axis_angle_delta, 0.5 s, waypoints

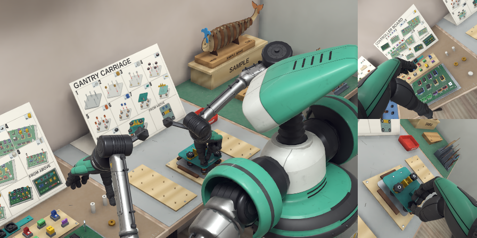R 431 -109 922, 0 0 -100, 34 -94 0, 8, tips 15 38 124, 24 62 126, 6 60 126, -10 40 66, -22 39 60. L 363 380 1115, 0 0 -100, -100 0 0, 96, tips 15 12 123, 21 -106 124, 4 -106 125, -13 -107 122, -28 -104 102. Base. Camera -592 1088 2065, 58 -61 -53, -73 -68 -1

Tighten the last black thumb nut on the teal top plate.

right position: -0.1 -0.2 0.1; rotation: 0.00 0.01 1.00 62.1; gripper: 2.8; thumb: 0.0 -1.3 0.0; index: 0.0 0.5 -0.1; middle: 0.1 0.8 -0.1; ring: 0.0 0.0 0.0; little: 0.1 0.0 0.0
left position: 0.0 -0.1 0.0
base: 0.0 0.0 0.0
